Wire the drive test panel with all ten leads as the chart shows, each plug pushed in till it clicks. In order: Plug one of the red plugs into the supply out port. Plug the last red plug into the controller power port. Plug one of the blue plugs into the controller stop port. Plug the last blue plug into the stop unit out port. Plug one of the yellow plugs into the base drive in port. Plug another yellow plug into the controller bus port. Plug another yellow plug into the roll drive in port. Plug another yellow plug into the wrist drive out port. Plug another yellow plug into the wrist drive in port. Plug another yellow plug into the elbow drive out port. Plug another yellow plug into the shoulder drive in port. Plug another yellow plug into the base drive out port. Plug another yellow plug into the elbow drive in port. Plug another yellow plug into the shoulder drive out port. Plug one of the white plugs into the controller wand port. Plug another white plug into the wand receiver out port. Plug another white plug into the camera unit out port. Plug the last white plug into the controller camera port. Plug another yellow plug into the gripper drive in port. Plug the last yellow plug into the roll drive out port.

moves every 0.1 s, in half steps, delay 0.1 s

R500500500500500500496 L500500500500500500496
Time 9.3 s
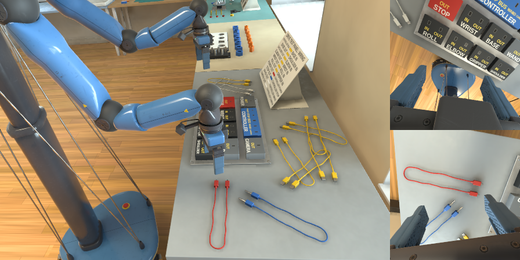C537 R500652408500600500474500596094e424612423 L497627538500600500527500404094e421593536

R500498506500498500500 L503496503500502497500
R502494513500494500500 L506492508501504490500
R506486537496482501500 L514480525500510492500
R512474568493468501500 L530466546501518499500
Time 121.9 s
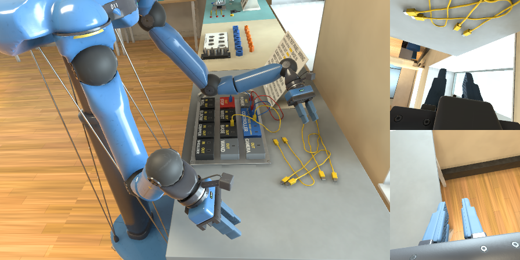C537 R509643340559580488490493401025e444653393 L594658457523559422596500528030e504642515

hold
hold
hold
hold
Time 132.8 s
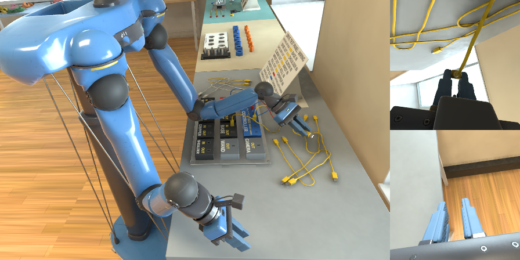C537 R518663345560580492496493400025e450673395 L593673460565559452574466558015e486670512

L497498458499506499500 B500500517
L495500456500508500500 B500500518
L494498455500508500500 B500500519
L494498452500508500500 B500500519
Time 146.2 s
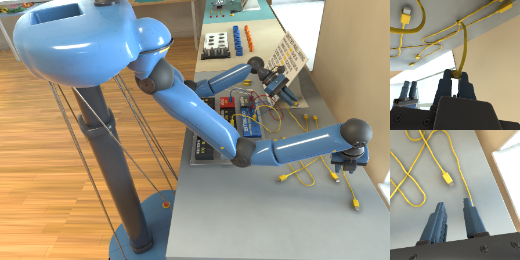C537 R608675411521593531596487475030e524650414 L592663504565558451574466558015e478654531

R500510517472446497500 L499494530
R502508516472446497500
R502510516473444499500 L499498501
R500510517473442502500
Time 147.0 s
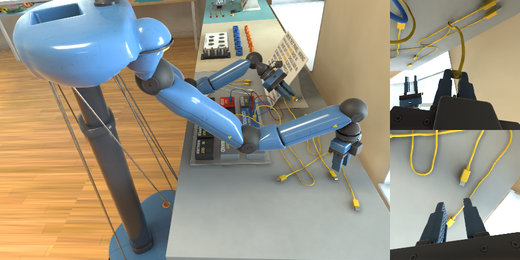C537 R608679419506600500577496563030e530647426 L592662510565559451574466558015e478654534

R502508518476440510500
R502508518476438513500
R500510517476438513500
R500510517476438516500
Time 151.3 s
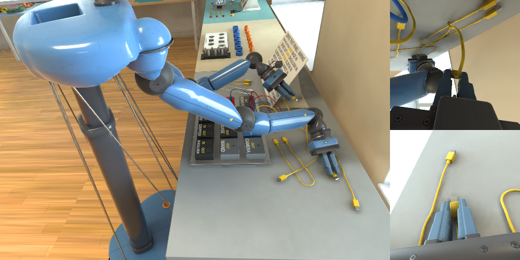C537 R612699429515558420402500482015e528646454 L592662510565559451574466558015e478654534

hold
R500478500 L499500501501502499500
R500454503503500500500 L497500503507508496500
R497430511508502500500 L493500507517518491500
R493416524516502501500 L487498513528528486500
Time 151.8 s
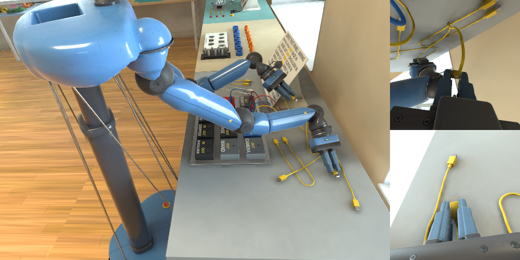C537 R612695429515559421402500482015e527647453 L592662510564559451575463555015e478654535

R492432551533504504500 L482498516537536483500
R487460577550506507500 L480500517539542480500
R485472595562506508500 L480502517541546478500
R486472603568504508500 L480502517539548477500
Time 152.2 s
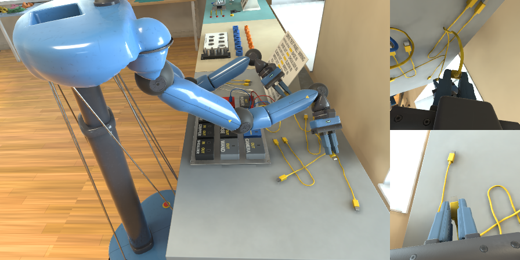C537 R610681440512577437401502485015e527647454 L588662513560563450579443522015e479653536

R486470606572498501500 L480500517537548477500
R483470606575494495500 L479500519537548477500
R481472608574494499500 L479500519537550477500
R484472608571492511500 L482500519535550476500
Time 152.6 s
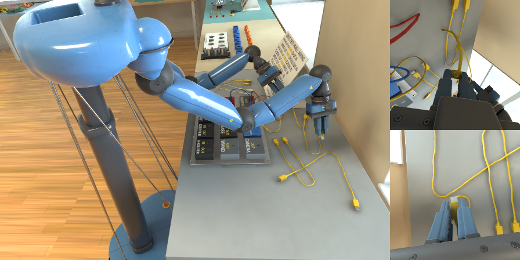C537 R607674463512598485401510486015e528647452 L584663517553568449566430475015e479652539

R484472608565488525500 L482500519534550477500
R484472605560484533500 L482500519532552476500
R485472595554484528500 L482500519529554476500
R488476581547488518500 L479502519529554476500
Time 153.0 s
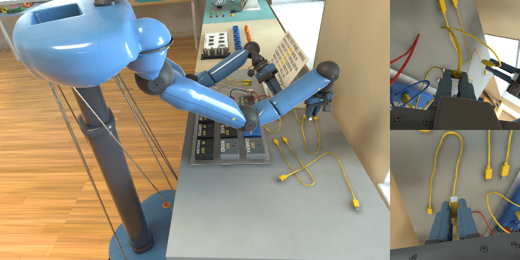C537 R603668487496594534402503481015e533642450 L580663522545572447535431436015e480651541

R491484552533492510500 L479500519528554474500
R493490527518496504500 L479500519528554474500
R497496511509500503500 L480500517525554474500
L480500517524556476500
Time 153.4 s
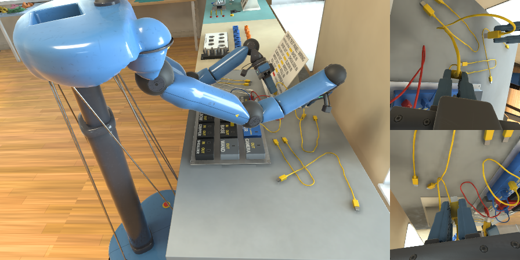C537 R601664499485582555403500474015e535639450 L575663526538575446491445417015e481650544

L480500517522556474500
L480500517521556473500
L479500519521556473500
L479500519518558473500
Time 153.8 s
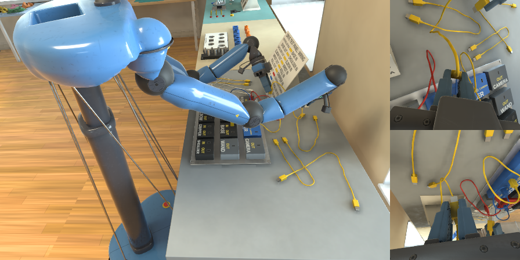C537 R602664499485581556403500474015e535639450 L571664530529578445446466423015e482648546

L480500517517558474500
L482500519515556473500
L483500517512550476500
L485502513511542480500
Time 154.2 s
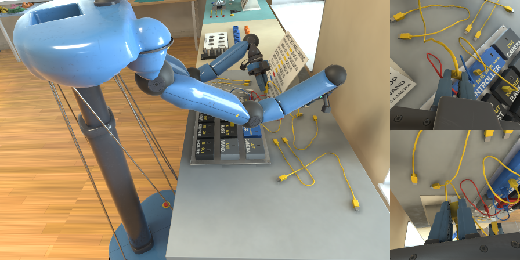C537 R601664499485581556403500474015e535639450 L567664534521580444413489452015e483647549

L490500507507528487500
L494500503503514494500
L499498501500506497500
hold
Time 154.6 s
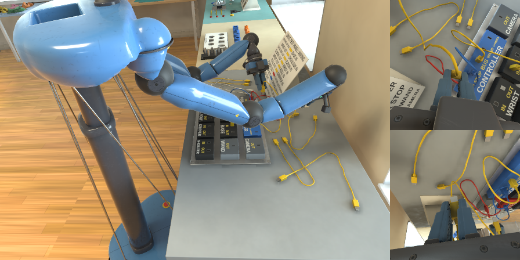C537 R601664500485581556403500474015e535639450 L565664536517581444404501472015e483646550

hold
hold
hold
hold
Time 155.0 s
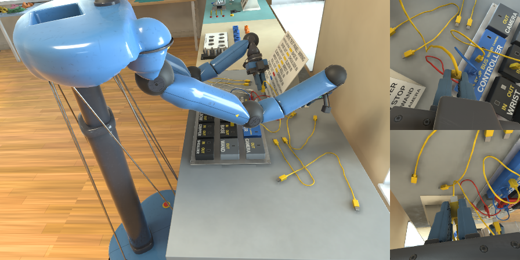C537 R601664500485581556403500474015e535639450 L565664536517581443404501473015e483646550

R499500499
L497498500
hold
hold
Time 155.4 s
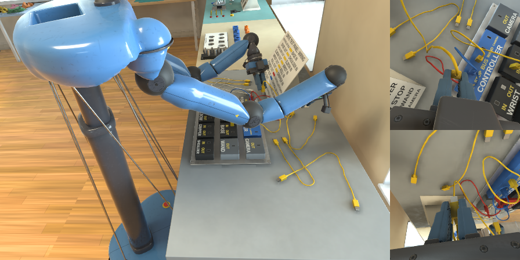C537 R601665499485581556403500474015e535639450 L564664536517581443404501473015e483646550

L500500500
hold
B499501499
B497506497
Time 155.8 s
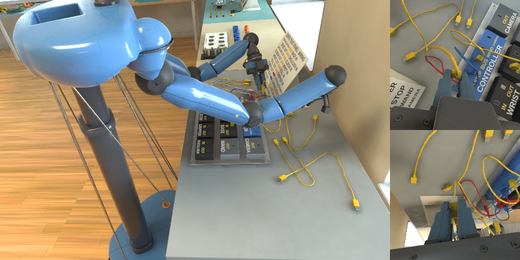C537 R601665499485581556403500474015e535639450 L565664536517581443404501473015e483646550

B495512495
B492519492
B489525489
B486530486
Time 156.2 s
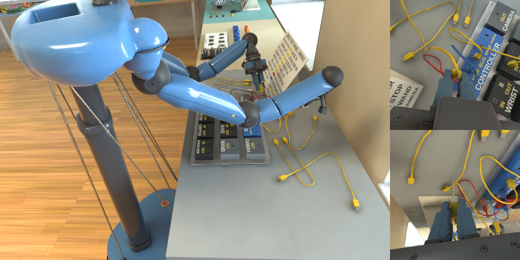C537 R598665500486581557403500476015e531639452 L562664537516581443403501475015e480646552

B484535483
R497498500 B482540481
B481544479
B479547478
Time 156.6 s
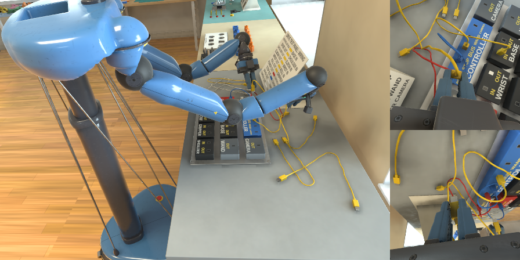C537 R586665502489581557402500481015e517639457 L552664541513581442402501480015e471646560

B478550477
B477553475
B477554474
B476555474
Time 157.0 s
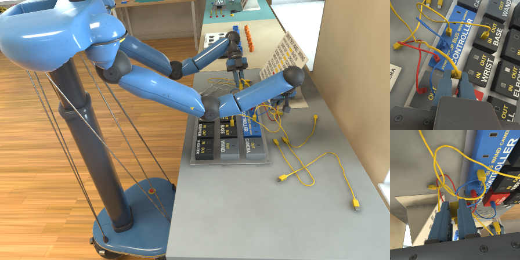C537 R567665507494581558401500489015e492639469 L536664549508581441401501488015e456646576

B476554475
B477553475
B478552476
B478550477
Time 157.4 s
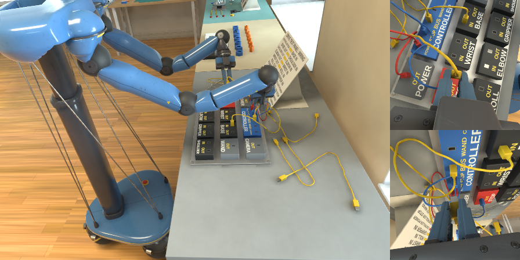C537 R552664512498581558400500496015e477639478 L524664556504581441400501495015e448646587

B480546478
B482542480
B483538482
B485534484
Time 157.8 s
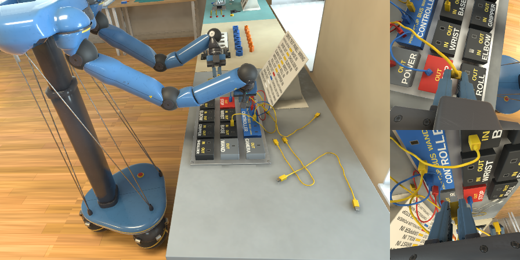C537 R537664519502581558400500503015e460639490 L513664565500580441400501501015e439646600

B487528487
B490522490
B492516492
B495510495
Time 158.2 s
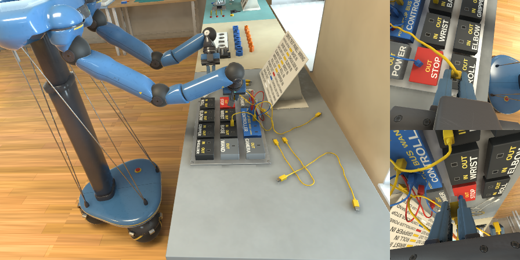C537 R528664523504581558400500507015e450639498 L506664570498580441400501506015e433646609

hold
hold
hold
hold
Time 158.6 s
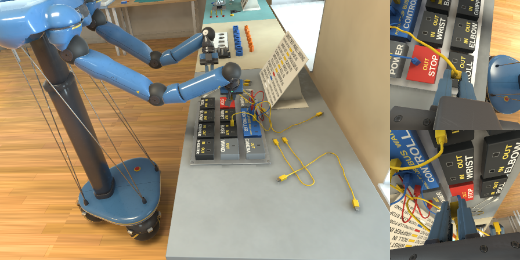C537 R527664524505581558400500508015e448639499 L504664571497581441400501506015e432646611

hold
hold
hold
hold
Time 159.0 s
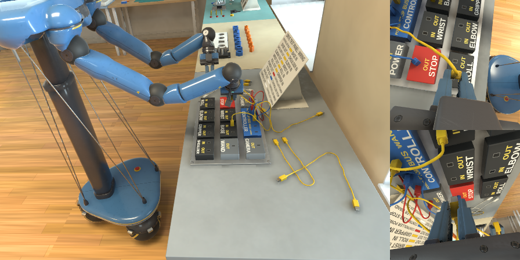C537 R527664524504581558400500508015e448639499 L504664571497581441400501506015e432646611

hold
hold
R499510501 L499510501
R497526500 L497526500
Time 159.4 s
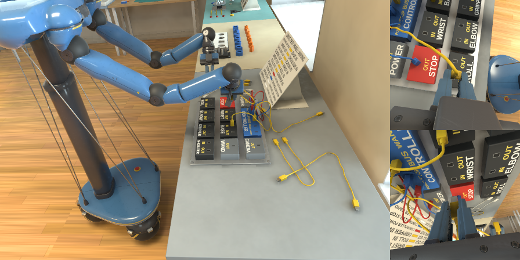C537 R527665524504581558400500508015e448639499 L504664571497581441400501506015e432646611

R499552499 L499552499501500501500
R501568499500498500500 L499572499
R500558500 L500560500
R499534499 L499536501
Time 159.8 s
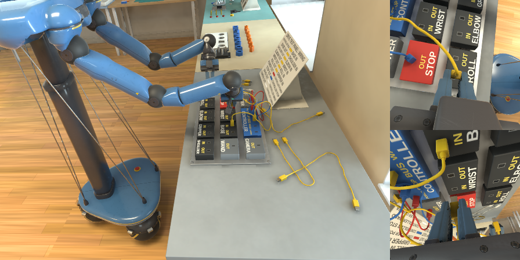C537 R527675524504581558400500507015e446641499 L504675571496581441400500507015e430649611

R499514499 L497516500
L497502500
hold
R500500500
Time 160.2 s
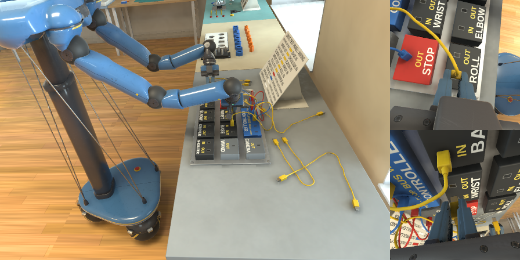C537 R527680524504581558400500507015e446642499 L504680571496581441400500507015e428650611

hold
hold
hold
L501498499
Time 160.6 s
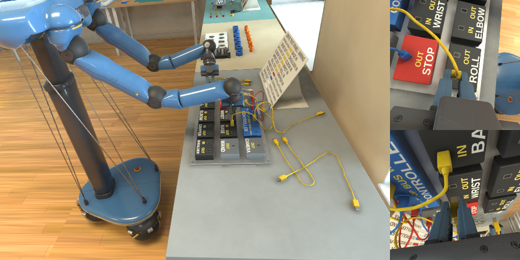C537 R527680524504581558400500507015e446642499 L504680571496581441400500507015e428650611

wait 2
L500500500
hold
R499506501 L499506501501502501500
R499520501 L497520503
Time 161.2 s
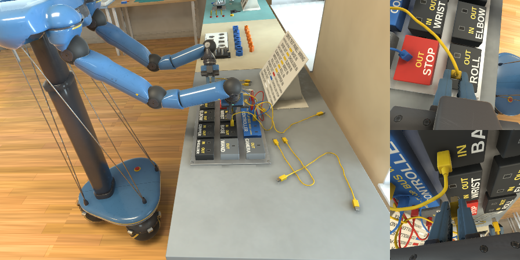C537 R527680524504581558400500507015e446642499 L504680570496581441400500507015e429650610

R501526501 L497528500
R501524501 L497526500
R500520500 L499520501
R497518500 L499520501
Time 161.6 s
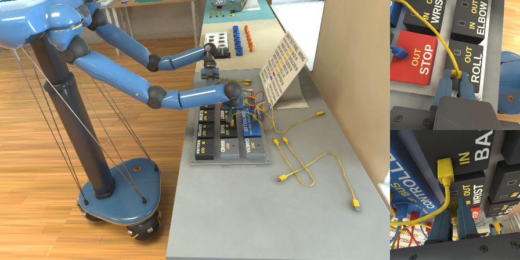C537 R527685524504581558400500507015e446642499 L504685571495581442400500507015e428650610

R497514500 L500516500
R499510499 L500508500
R500508500500500500500 L500506500
hold
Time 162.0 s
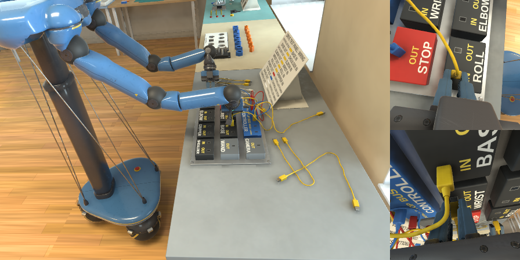C537 R527687524504581558400500507015e445642499 L504687571496581442400500507015e428651611

L500506500
hold
hold
R500514500499500501500 L500512500501500501500
R500520500499500504500 L500518500503500503500
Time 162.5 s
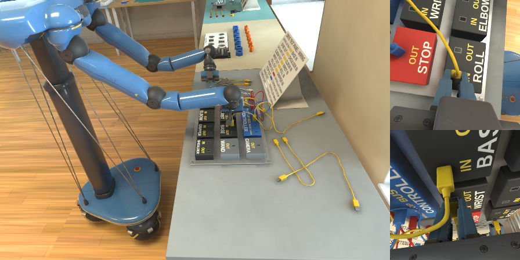C537 R527688524504581559400500507015e445643499 L504688571496581442400500507015e428651611

R500522500 L500522500501500504500
R500526500497500503500 L500524500503500506500
R500524500496500504500 L500524500
hold
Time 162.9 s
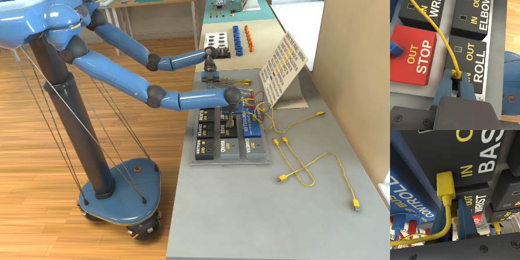C537 R527690524504581559400500507015e446641499 L504689571494581442400498508015e429650611

hold
R500506500 L500506500
R500498500497500503510 L500498500503500503510
R500496500499500501507 L500496500501500501507
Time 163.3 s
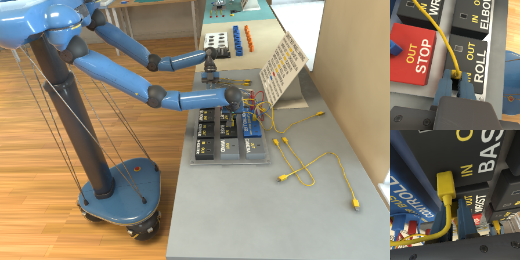C537 R527690524503581558400499507015e446641499 L504690571494581442400498507015e428650610

R500496500499500501500
hold
hold
hold
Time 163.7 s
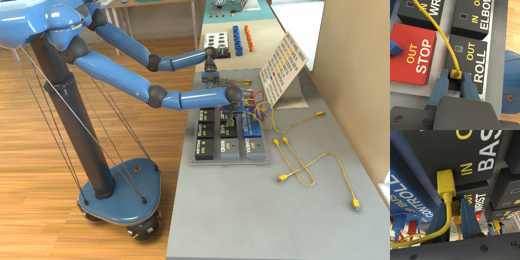C537 R527689524502581558400498507022e446641499 L504689571494582443400497507022e428650610

hold
hold
hold
R500486492500500500540 L500486508500500500503
R500470483500500500540 L502468518
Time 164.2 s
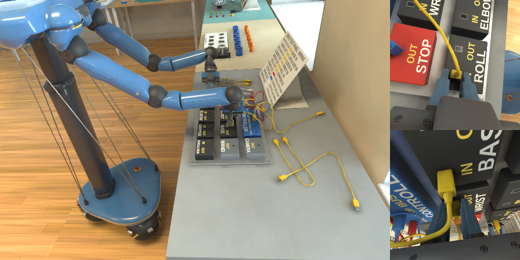C537 R527689524502582558400498507022e446641499 L504689571494582443400497507022e428650610

R500448475500500500540 L503444525
R497432472500500500540 L502426530
R497426480497498497540 L500426520
R494434494494492494500 L500440506
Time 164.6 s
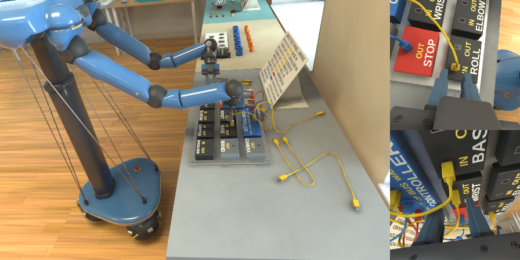C537 R527678519502582558400498507044e447640497 L505678576494582443400497507025e430648613

R493458504484482485500 L500466500
R489480509473474476500 L499490501
R483490512466466472500 L500498503
R482490513461460468500 L499496510500498497500
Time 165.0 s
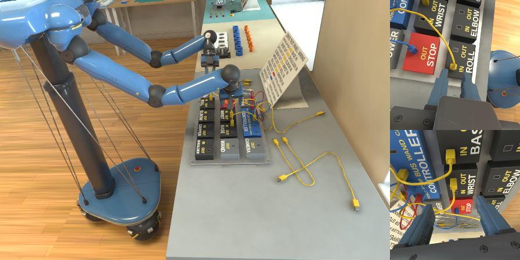C537 R525668519506588548401509494070e446641500 L504670577494582443400497507025e432646613

R482488513459458465500 L493484538497492489500
R480488512457458467500 L488472567494488483500
R480488514456458471500 L484464588491484477500
R480486514456460474500 L484460594491482475500
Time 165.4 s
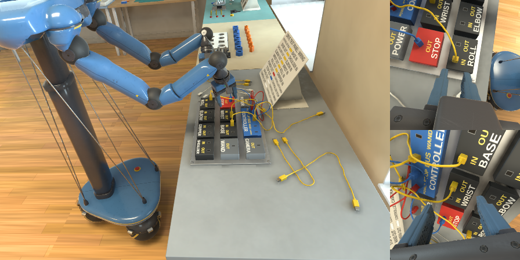C537 R521666521518596522413526458070e441649508 L504666585503581441400505502025e428650617

R482488513456462474500 L488472569494486480500
R482490513454462475500 L493484538496492490500
R482490510454464478500 L497494514
R483488509456468479500
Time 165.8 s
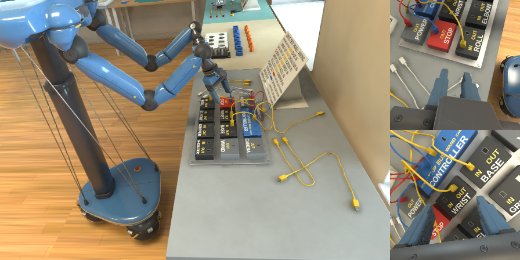C537 R517663525535594496436521426070e433656517 L501660600521576438402519491025e421656625

R485490510462474482500
R486492509467480488500
R492494506479486493500
R497496503490494496500
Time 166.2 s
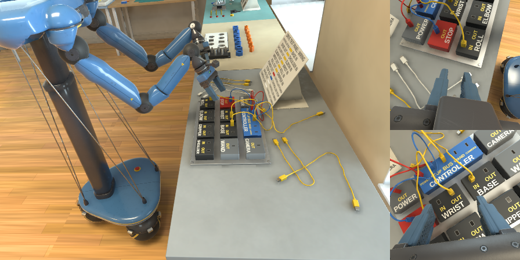C537 R514661527550584478455503411070e424661522 L501660601521576438402519491025e421656625

R499500501496498499500
hold
hold
hold
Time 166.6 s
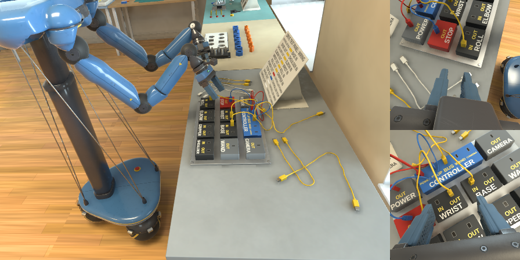C537 R513661527552582476458499409070e423662523 L501660601520576438402519491025e421656625

hold
B503496502
B507489507
B512481513
B516474517
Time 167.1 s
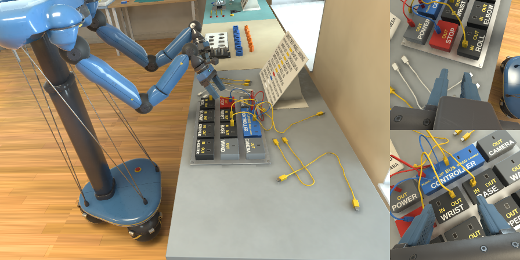C537 R515660527552582476459499409070e425662522 L502660601522575438402519489025e422656624

B521467521
B525462525
B528458528
B530455531
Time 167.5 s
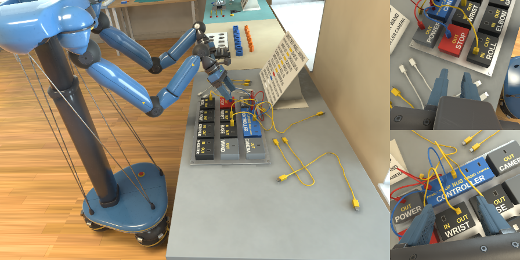C537 R529661524553582480466500406070e438662514 L511660596526576440403519482025e428656616

B532452533
B533450534
B533449534
B533450533
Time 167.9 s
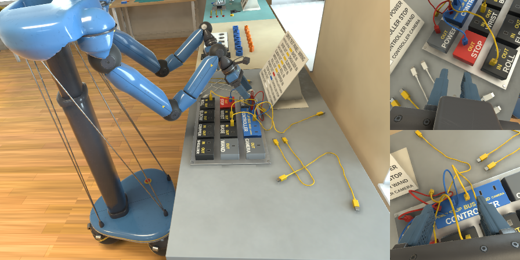C537 R551661523555582486477500403070e464662501 L525660593533576443406519471025e442656601

B532453532
B529456530
B526460527
B523465524
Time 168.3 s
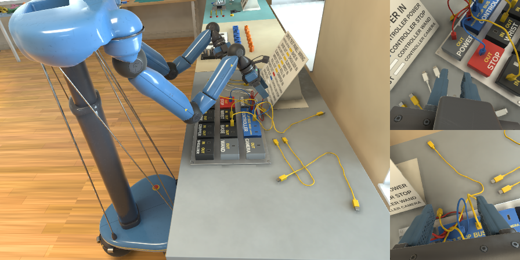C537 R568661524556582491485500401070e480662495 L536660591537576446409519463025e450656593

L497498500501500499500 B519471519
B514477515
B510484510
B505492505
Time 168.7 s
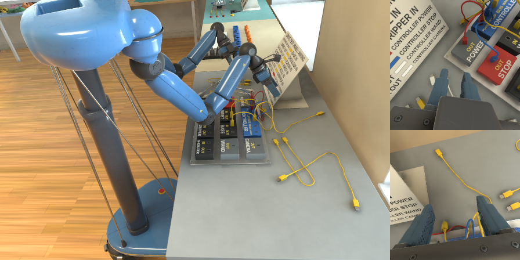C537 R579661525556582494491500400070e494662491 L543660590540576449411519459025e458656587

hold
hold
hold
hold
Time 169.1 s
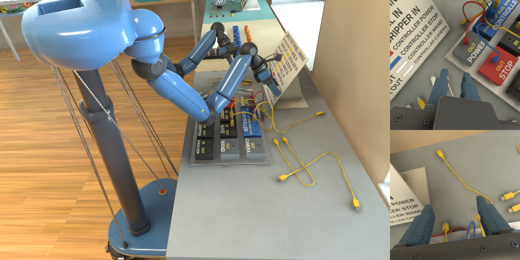C537 R579661525557582495491499400070e496662491 L543660590541576449411519458025e459656586

hold
R494502500
R479500502500500497500 L500498500500498497500
R449500503500500489500 L497498500
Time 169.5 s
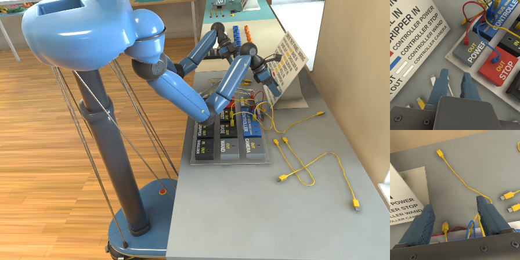C537 R578661525557582495491500400070e495662491 L543660590541576449411520458025e459656586

R421504504498500482500
R397508505498500479500
R386508506500500477500
R393508504498500479500
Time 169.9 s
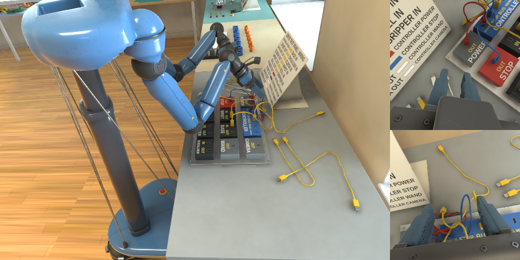C537 R559662527568573494491500400070e481670487 L543660590542575449412520457025e459657586

R412508504498498482500
R443506503498500487500
R472502503
R490502502
